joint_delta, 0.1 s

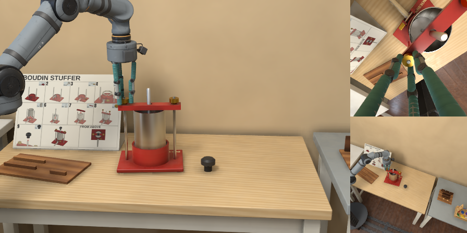R joints 36 0 42 66 -24 85 120, 552 -359 242, 0 0 -100, -1 -100 0, 32. Torso joints 813. Base. Camera -1085 -698 723, 95 9 -31, 10 -100 -1

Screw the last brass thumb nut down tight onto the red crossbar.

R459553499500499500758492 B500500500
